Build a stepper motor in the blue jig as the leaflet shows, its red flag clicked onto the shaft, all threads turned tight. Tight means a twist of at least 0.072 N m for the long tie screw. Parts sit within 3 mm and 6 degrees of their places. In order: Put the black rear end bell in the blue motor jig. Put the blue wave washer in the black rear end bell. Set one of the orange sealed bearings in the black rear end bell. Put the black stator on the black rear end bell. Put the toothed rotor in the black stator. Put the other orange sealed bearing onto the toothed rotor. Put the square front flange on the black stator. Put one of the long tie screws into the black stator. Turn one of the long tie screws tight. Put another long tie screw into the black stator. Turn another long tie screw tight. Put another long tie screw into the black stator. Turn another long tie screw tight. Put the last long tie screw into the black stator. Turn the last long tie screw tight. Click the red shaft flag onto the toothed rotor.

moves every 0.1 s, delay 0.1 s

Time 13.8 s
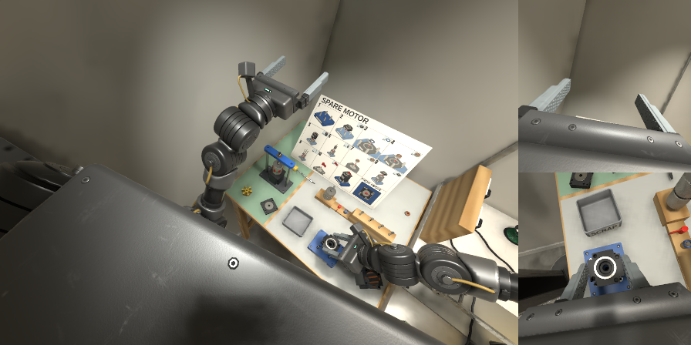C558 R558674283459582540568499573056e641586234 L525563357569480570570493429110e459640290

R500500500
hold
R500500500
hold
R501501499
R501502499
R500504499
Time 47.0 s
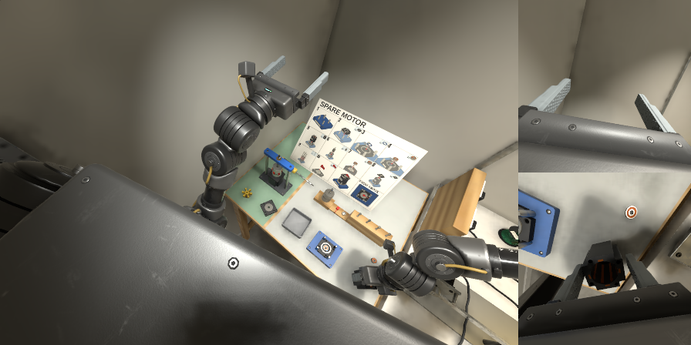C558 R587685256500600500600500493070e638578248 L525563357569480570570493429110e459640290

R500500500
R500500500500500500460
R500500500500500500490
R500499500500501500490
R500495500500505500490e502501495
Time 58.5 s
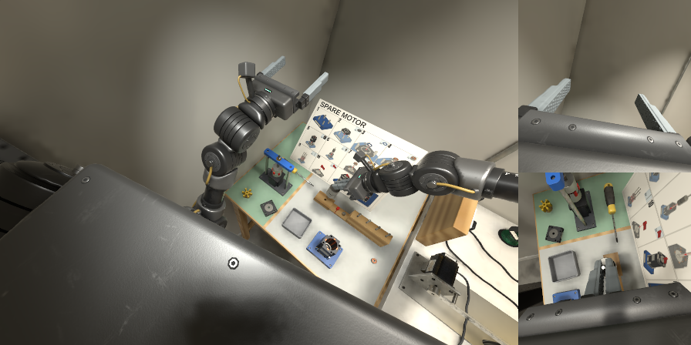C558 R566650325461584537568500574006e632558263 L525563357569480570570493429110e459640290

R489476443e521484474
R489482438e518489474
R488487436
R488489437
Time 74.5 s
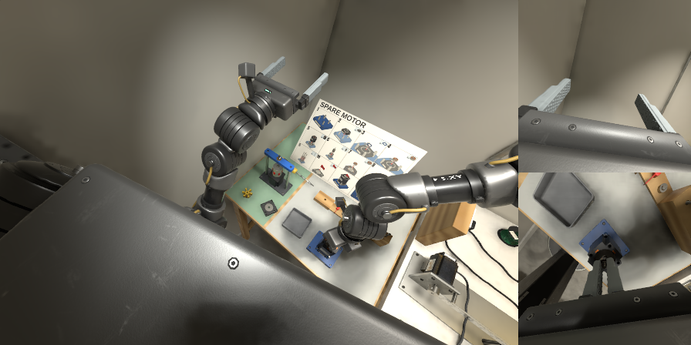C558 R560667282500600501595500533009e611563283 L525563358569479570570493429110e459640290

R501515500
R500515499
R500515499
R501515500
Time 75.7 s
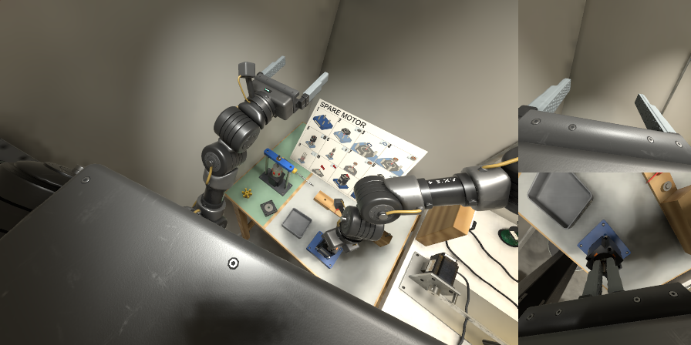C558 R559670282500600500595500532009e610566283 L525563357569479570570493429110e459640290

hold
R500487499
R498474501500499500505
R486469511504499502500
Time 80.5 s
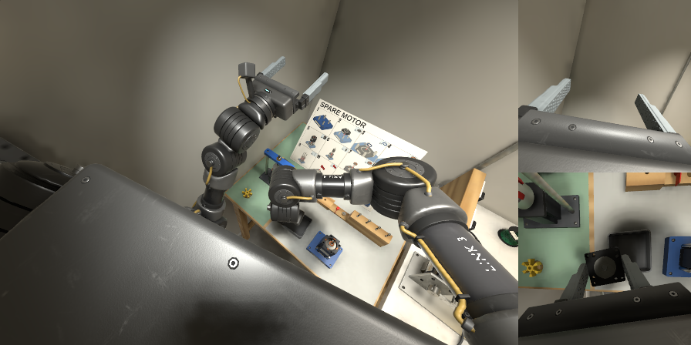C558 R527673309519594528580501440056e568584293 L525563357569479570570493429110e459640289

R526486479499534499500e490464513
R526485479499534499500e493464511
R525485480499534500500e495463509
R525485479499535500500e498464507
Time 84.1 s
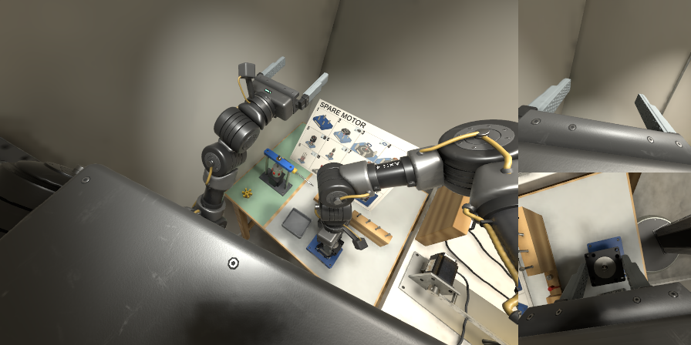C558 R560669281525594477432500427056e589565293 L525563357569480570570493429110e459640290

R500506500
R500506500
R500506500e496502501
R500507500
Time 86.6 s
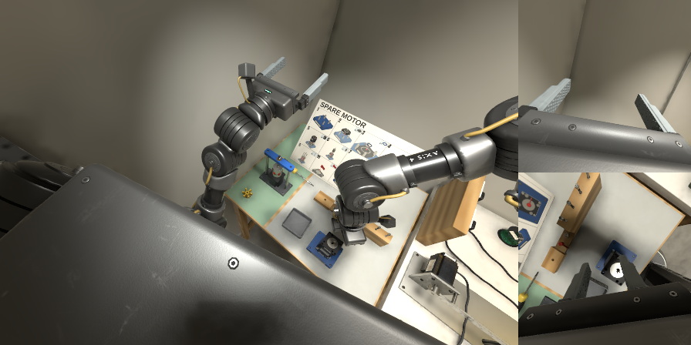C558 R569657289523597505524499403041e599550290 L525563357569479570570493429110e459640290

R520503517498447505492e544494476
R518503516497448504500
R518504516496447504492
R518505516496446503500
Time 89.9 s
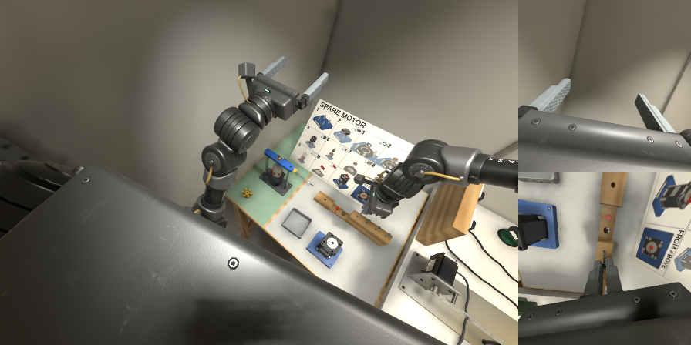C558 R593663309500600501537499593008e625557272 L525563357569479570570493429110e459640290

R497476497500490500500
R489476493500481500500
R481476487500473500500
R474479483499468500500
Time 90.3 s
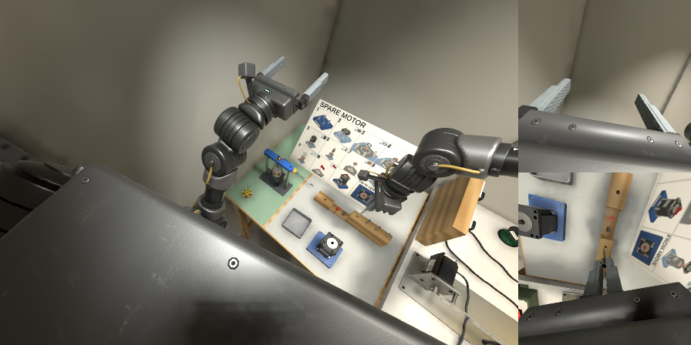C558 R590652307500600501519499598008e625547271 L525563357569480570570493429110e458640290

R471482481499466500500
R468486480499466500500
R468489479500467500500e485486512
R468492478500467500500e484489513
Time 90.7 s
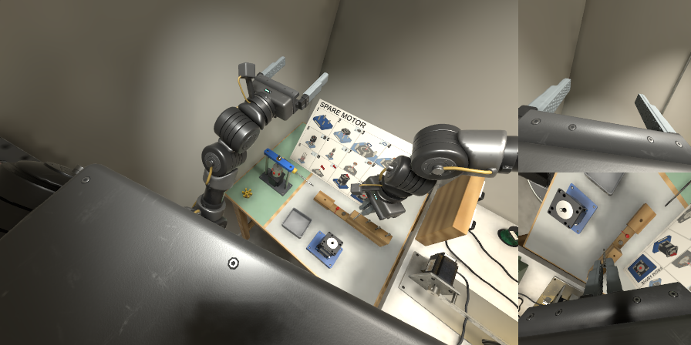C558 R580646301500600501478499598008e623542274 L525563357569479570570493429110e459640290

R468493478500467500500
R468498479500467500500
R470504481500468500500
R478512486499475500500
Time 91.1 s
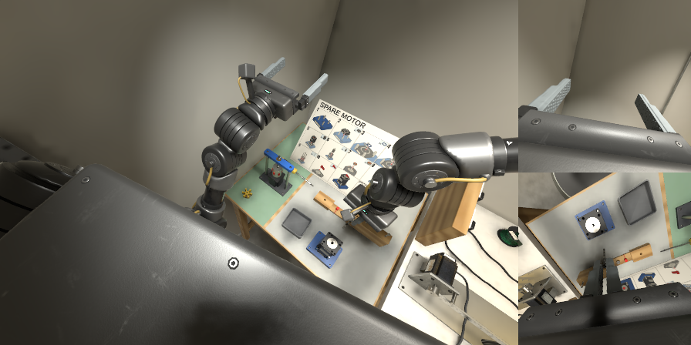C558 R565644291500600501432499574008e613541281 L525564357569480570570493429110e459640289

R488515492499482500500
R496511497500491500500
R500505499
hold
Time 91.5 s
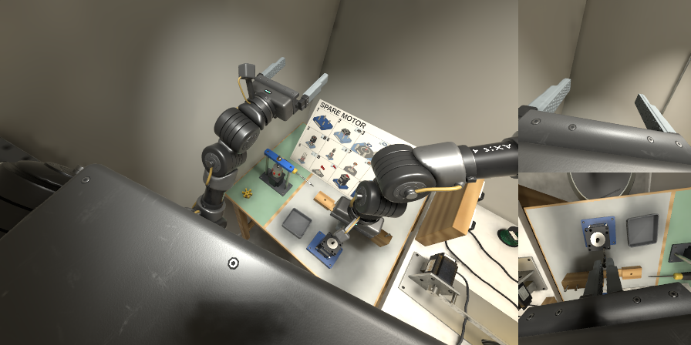C558 R561649288500600500418500557008e611544283 L525564357569480570570493429110e459640289

R500500500500500500500
hold
hold
R499500500
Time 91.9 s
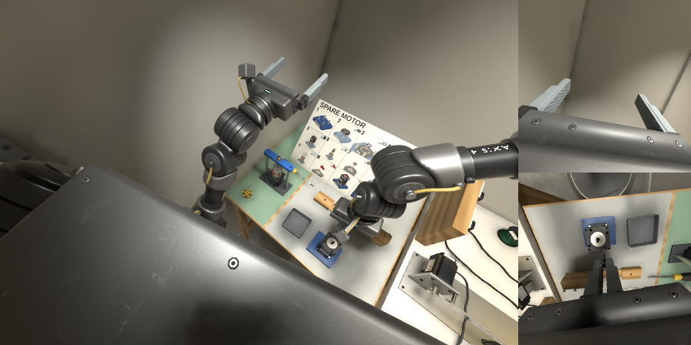C558 R561649288500600501418500557008e611545284 L525563357569480570570493429110e459640289

R498500500
R498502499
R499504500
R500506500
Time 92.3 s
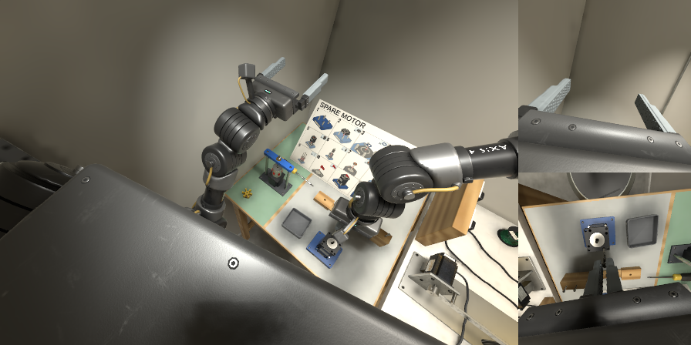C558 R560649288500600501418500557008e610545284 L525564357569480570570493429110e458640289

R500506500
R500506500
R501506500
R501506500
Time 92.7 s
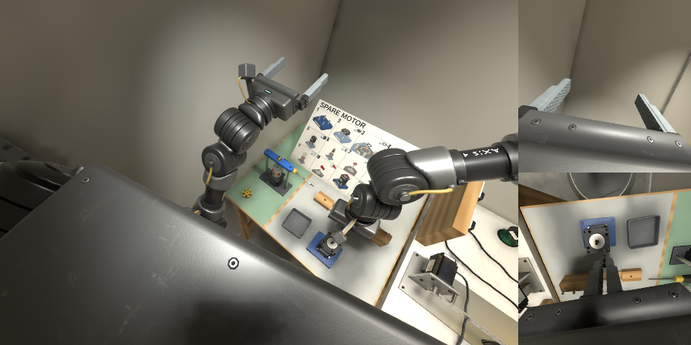C558 R560652288500600500418500557008e610548284 L525564357569480570570493429110e458640289

R501506500
R501506500
R501506500
R500506500
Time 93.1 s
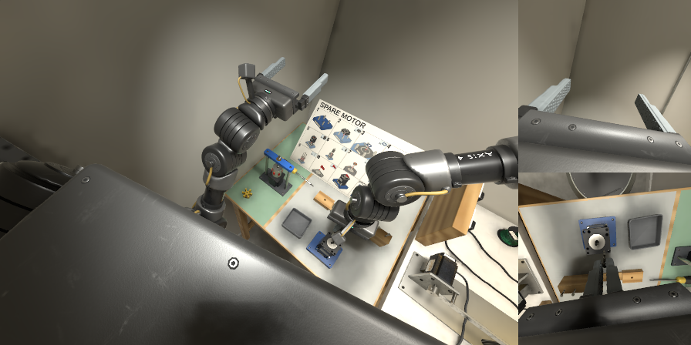C558 R560654288500600501418500557008e610550284 L525564357569480570570493429110e459640289

R500506500
R500506500
R500506500
R500506500
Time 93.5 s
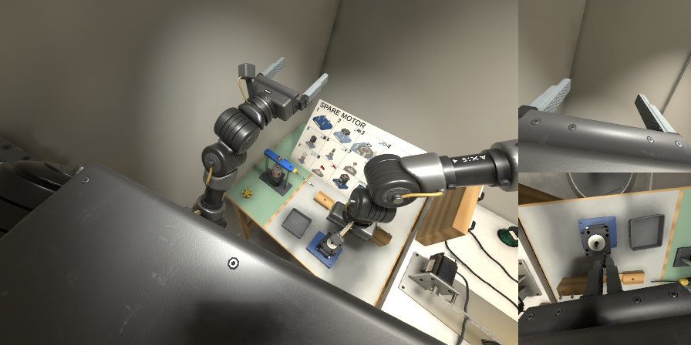C558 R560657288500600501418500557008e610552284 L525564357569480570570493429110e458640289

R500506500
R500506500
R500506500
R500506500
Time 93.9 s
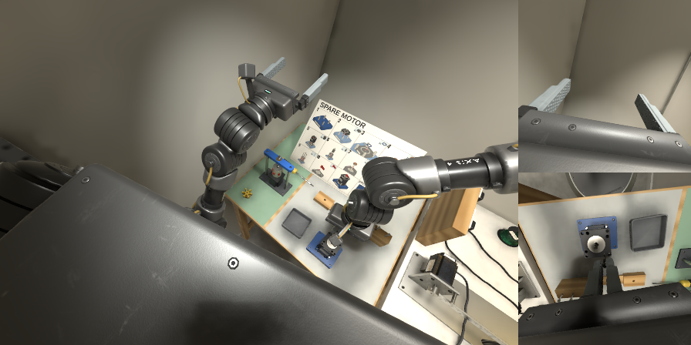C558 R561659288500600501418500557008e610555284 L525564357569480570570493429110e458640289

R500506500
R500506500
R500506500
R500506500e498503501
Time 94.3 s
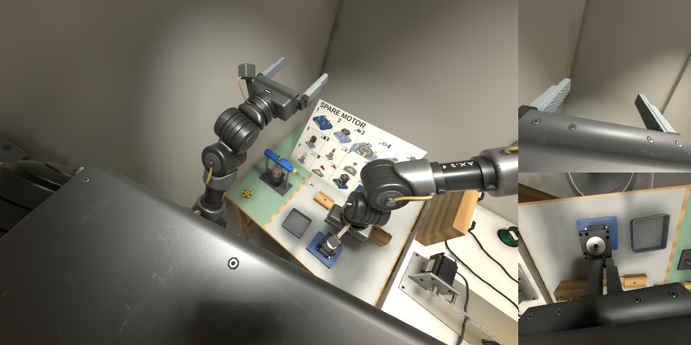C558 R561662288500600500418500557008e610557284 L525564357569480570570493429110e458640289

R500506500e497501502
R500506500e498503501
R500506500
R500506500
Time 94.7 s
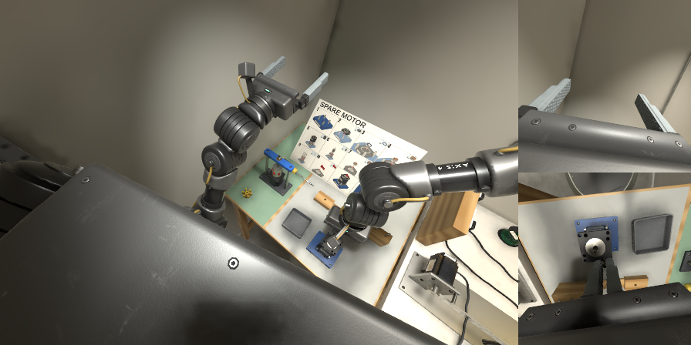C558 R561664288500600501418500557008e609558284 L525563357569479570570493429110e459640290

R500506500
R500506500
R500506500
R500506500
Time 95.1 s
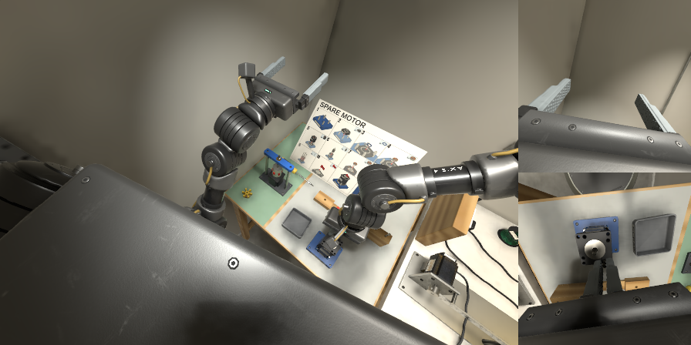C558 R561667288500600501418500557008e609560284 L525563357569480570570493429110e459640290

R500506500
R500505500
R500503501
R500500501
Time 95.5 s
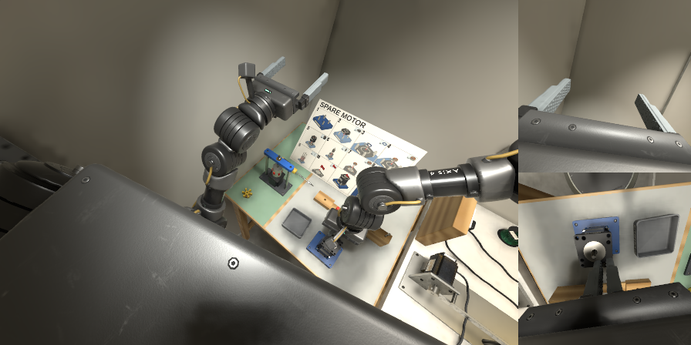C558 R561668289500600501418500557008e609561284 L525563357569479570570493429110e459640290

hold
hold
hold
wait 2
R500500501500524500500
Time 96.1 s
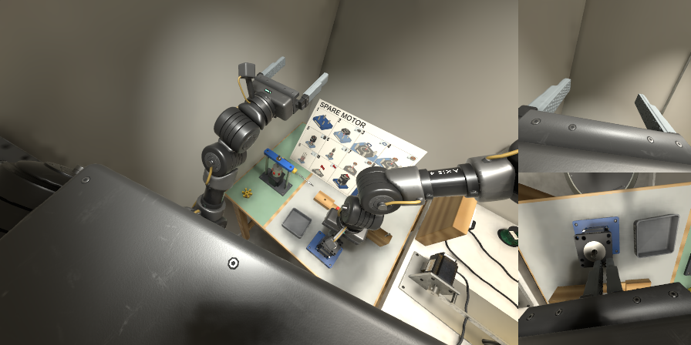C558 R561668288500600500418500557008e609561284 L525563357569479570570493429110e459640290

R500500501500549500500
R500500501500564500500
R500500501500564500500
R500500501501565500500e504508496
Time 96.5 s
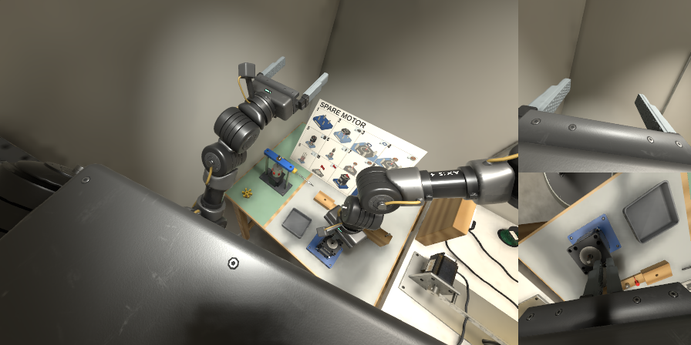C558 R561668288500600500458500591008e611564283 L525563357569480570570493429110e459640290

R500500501501564500500
R500500501500564501500
R500500501500564501500
R500500501501564500500
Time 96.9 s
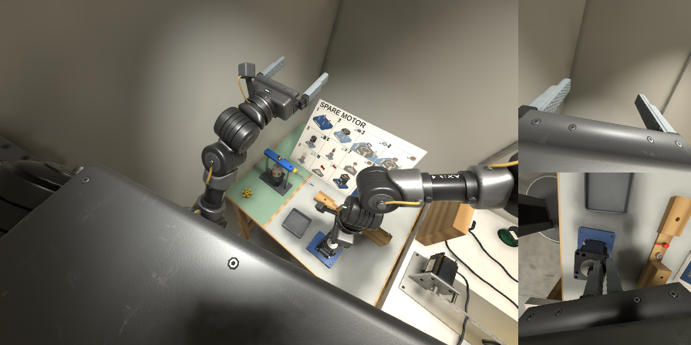C558 R561668288500600500544500590008e613567281 L525563357569480570570493429110e459640290

R500500501500564500500e501507497
R499500501500564500500
R499500501500564500500
R499500501501564500500
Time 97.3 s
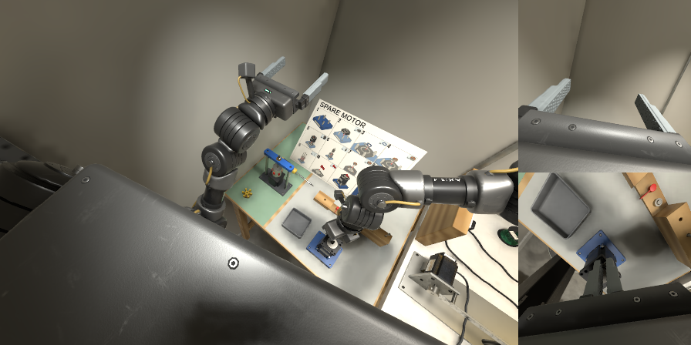C558 R561668288500600500597500523008e614571279 L525563357569479570570493429110e459640290

R499500501501564500500
R499500501500563500500e503508496
R499500501500564501500e500497501
R499500501500564501500e499495502
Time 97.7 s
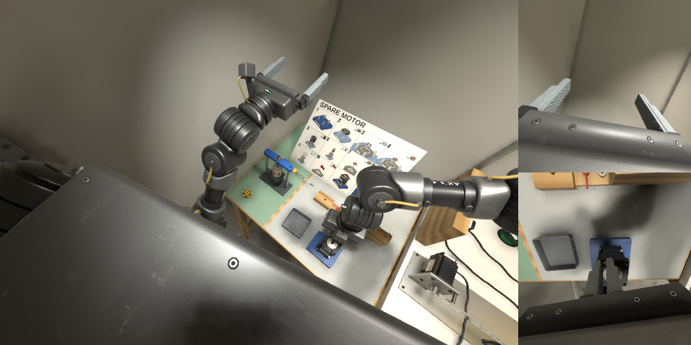C558 R561668289500600500580500440008e614575277 L525563357569480570570493429110e458640290

R499500501500564500500
R499500501500564500500e501504498
R499500501501564500500e499497502
R499499501501564500500
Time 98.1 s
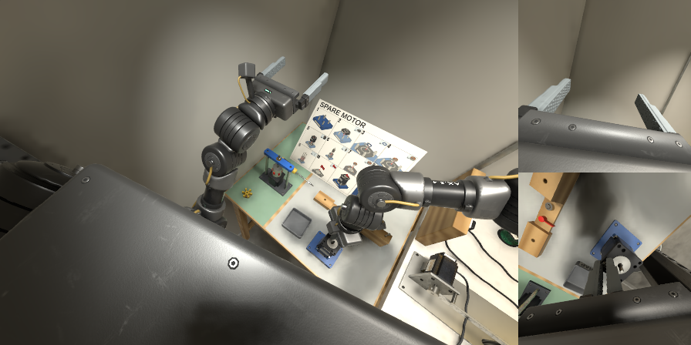C558 R561668288500600500504500400008e615575277 L525563357569480570570493429110e459640290

R499499501500564501500e501501499
R499499501500564501500e501500499
R499499501501564501500e499495502
R499499501501564500500
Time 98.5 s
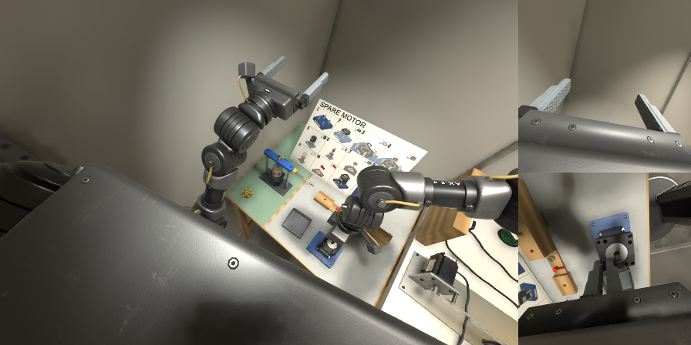C558 R561668288500600500425500434008e615574277 L525563357569480570570493429110e459640290

R499499501500560500510
R499499501500539501507e501503498
R499499501500516501500
R500500499500503500500
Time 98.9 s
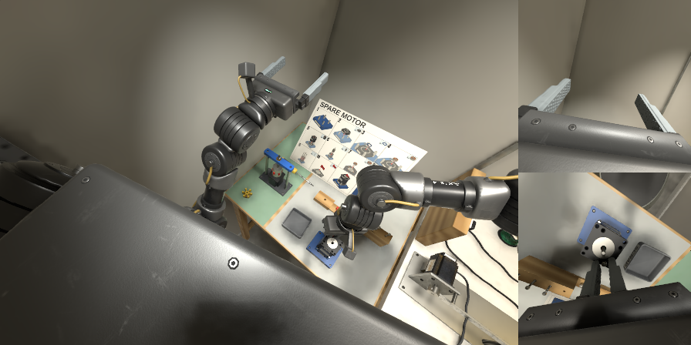C558 R560668289500600500400500505018e615575277 L525563357569480570570493429110e459640290

hold
hold
hold
R500500500500475500500
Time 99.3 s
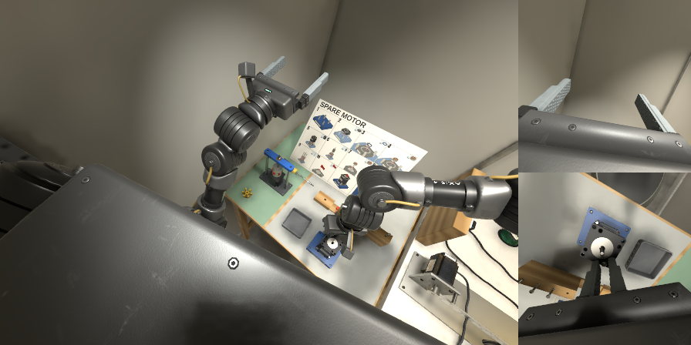C558 R561668289500600500400500507015e615574277 L525563357569480570570493429110e459640290

R500500499500450500500
R500499499500437500500e498490504
R500499499500436500500
R500500500500436500500
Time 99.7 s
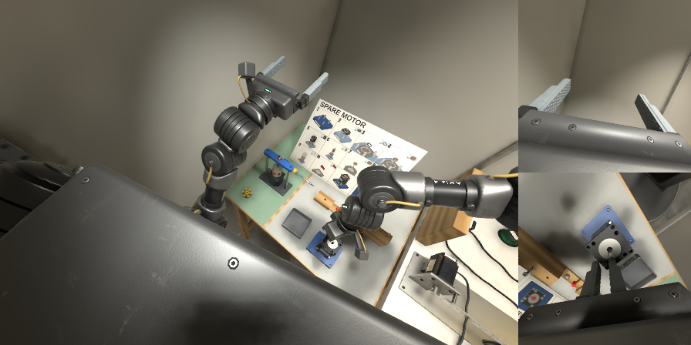C558 R561668288500600500416500446015e614572278 L525563357569480570570493429110e458640289

R500500500500435499500e497492505
R500500500500436500500
R500500500500435500500e495489506
R500500500500435500500
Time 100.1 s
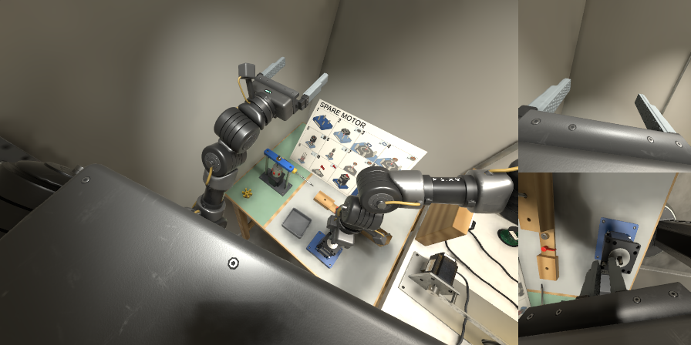C558 R560668288500600500478500402015e613570279 L525563357569480570570493429110e459640289

R500499500501435500500
R500500500500436500500e496490505
R500500500500435499500
R500500500500435499500
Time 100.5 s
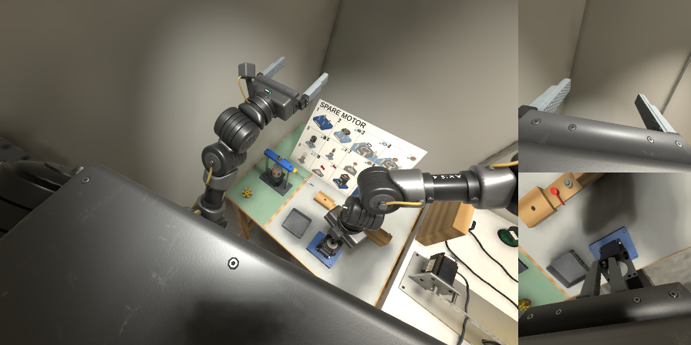C558 R561668288500600500562500422015e612566281 L525563357569480570570493429110e459640290

R500499500500436500500
R500500500500436500500
R500500500500435500500e500500500
R500500500500435500500
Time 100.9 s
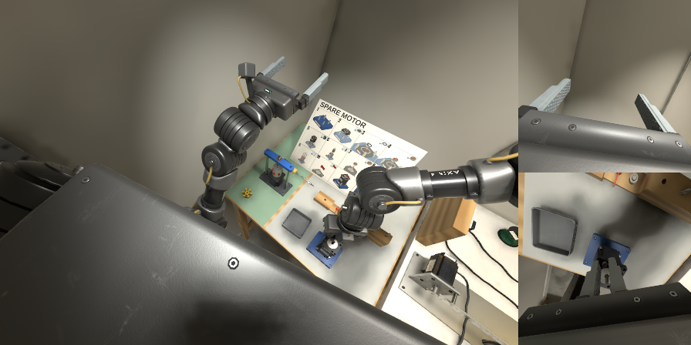C558 R561668288500600500600500499015e610562283 L525563357569480570570493429110e459640290

R500500499500435500500
R500500500500435500500e501501499
R500500500500436500500
R500500500500436500500
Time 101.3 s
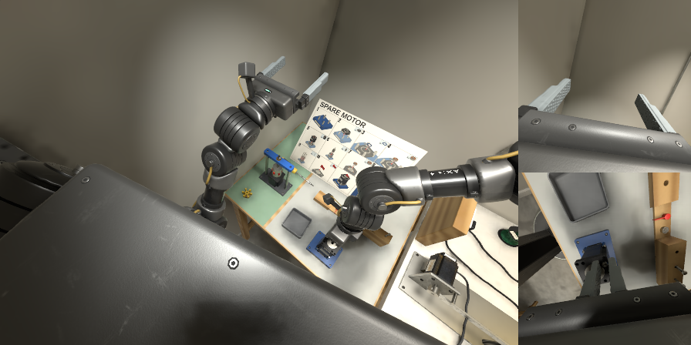C558 R561668288500600500554500584015e610563283 L525563357569480570570493429110e459640290

R500499500500435500500e500499500
R500499500500436500500
R500500500500436500500
R500500500500436499500
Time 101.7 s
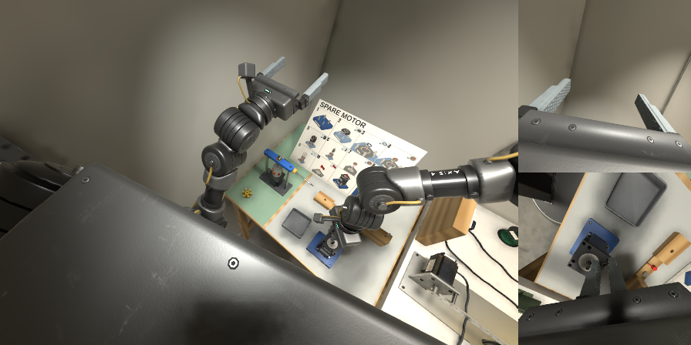C558 R561668288500600500469500595015e610561284 L525563357569480570570493429110e459640290

R500500500500439500500
R500500499500460500500
R500500500500483500485
hold
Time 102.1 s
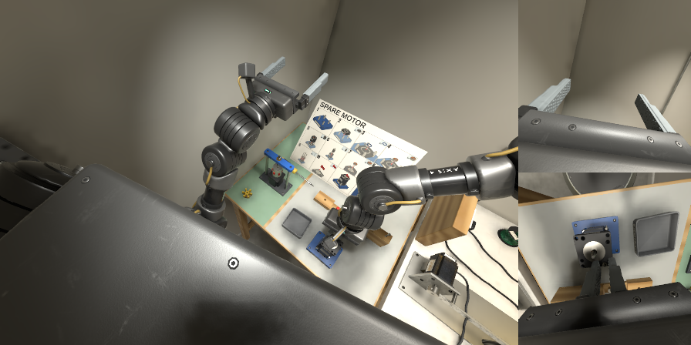C558 R561668288500600500416500554015e608559285 L525563357569480570570493429110e459640289

R500500500500500500500
hold
hold
hold
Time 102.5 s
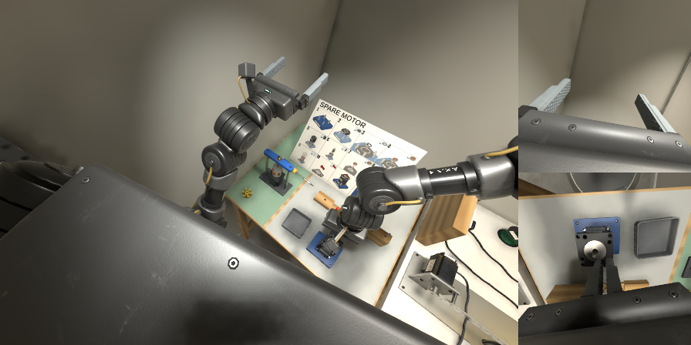C558 R561668288500600500416500554007e608559285 L525563357569480570570493429110e459640290

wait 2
R500500500500525500500
R500500500500549500500
R500500500500563501500
R500500500500564501500
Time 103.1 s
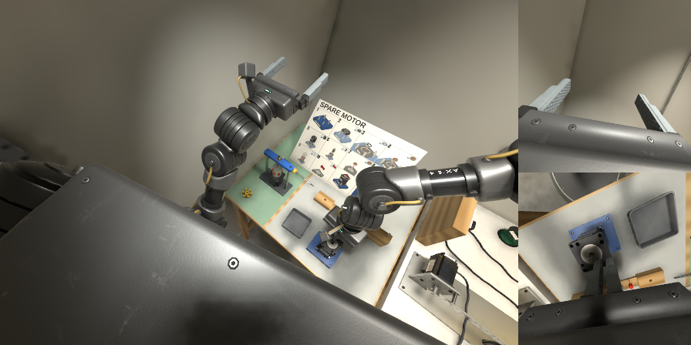C558 R561668288500600500445500583007e609561284 L525563357569480570570493429110e459640290

R500500500500565500500
R500500500500564500500e504508496
R500500500500565500500
R499500500500565500500
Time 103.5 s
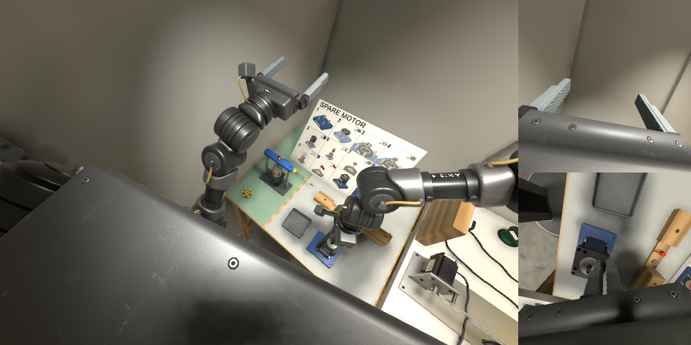C558 R561668288500600500541500591007e612566281 L525563357569480570570493429110e459640290

R500499500500564500500
R500499500500565500500e503508496
R500499500500564500500
R499499500501565500500
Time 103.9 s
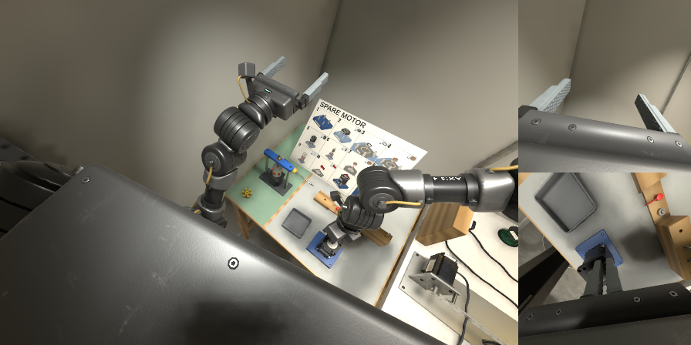C558 R561668288500600500597500526007e613570279 L525563357569480570570493429110e459640290

R500499500501565500500e503507496
R500499500500565500500
R500499500500564501500
R500499500500564500500
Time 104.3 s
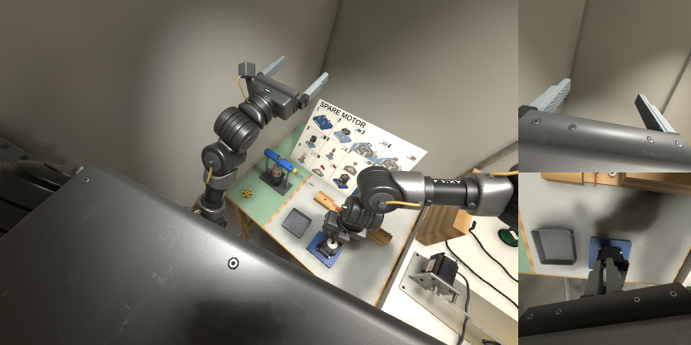C558 R561668288500600500581500442007e615573277 L525563357569480570570493429110e459640290

R500499500500565500500e500502499
R500499500500564500500e498494503
R500499500500565500500
R500499500500564500500e500503499
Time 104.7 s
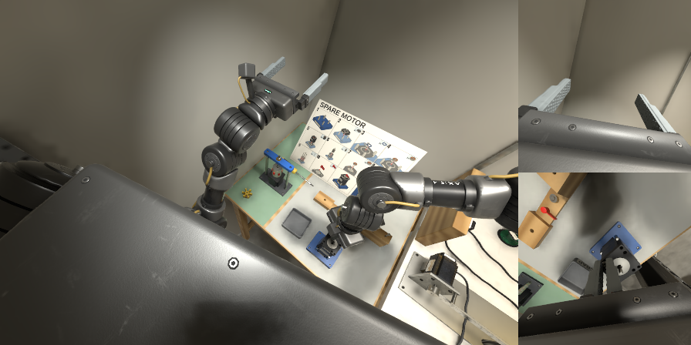C558 R561668288500600500517500401007e614574277 L525563357569480570570493429110e459640289

R500499500500565501500e500499500
R500499500500565501500e500494502
R500499500500564500500
R500499500500564500500
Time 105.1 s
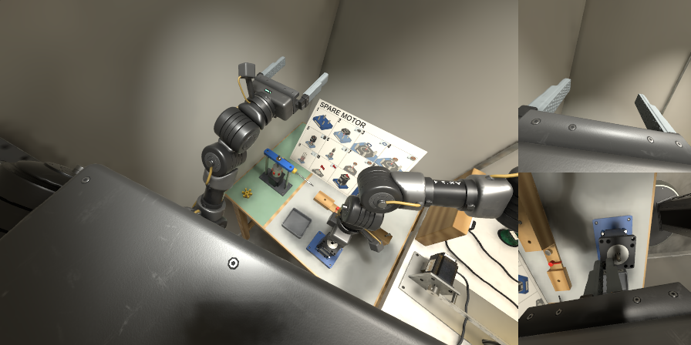C558 R561668288500600500426500432007e614574277 L525563357569480570570493429110e459640290

R500499500500565500500e502507496
R500499500500561501510e500496501
R500499500500540500507
R500499499500517500500
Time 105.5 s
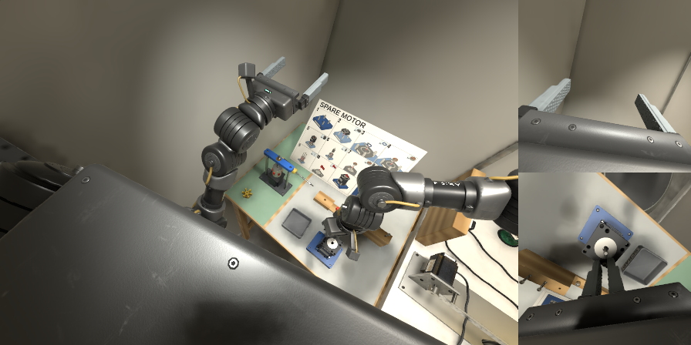C558 R561668288500600500400500499017e615575277 L525563357569480570570493429110e458640290

R499500499
hold
R500500500500500500500
hold
hold
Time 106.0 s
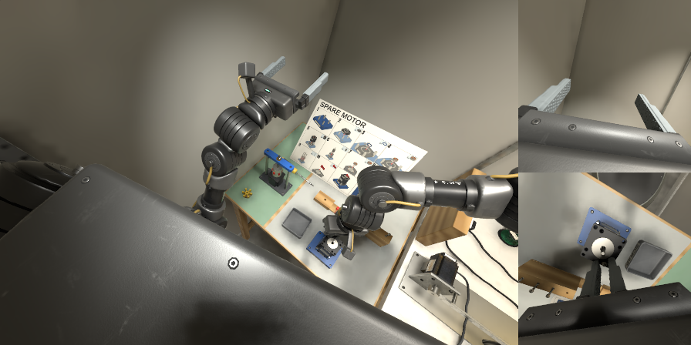C558 R561668288500600500400500506014e614574277 L525563357569480570570493429110e459640290

hold
R500500500500475500500e499495502
R500501500500451500500
R500500499500437500500e497490505
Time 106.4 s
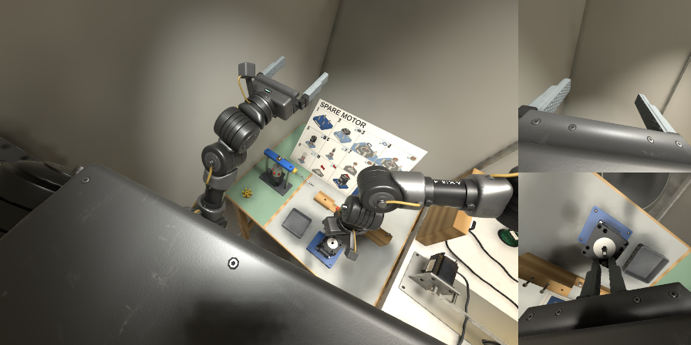C558 R561668288500600500401500486014e614573277 L525563357569480570570493429110e459640290

R499500500500436500500
R500499500500435500500
R500500500500435500500e496490505
R500500500500436499500
